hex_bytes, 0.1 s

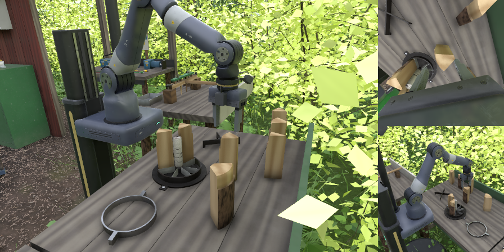R 108 302 758, -1 100 0, 75 1 -66, 66. Base. Camera 497, -2 37 93, 100 4 0

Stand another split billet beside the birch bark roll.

8078368257F77FC79365F800800800
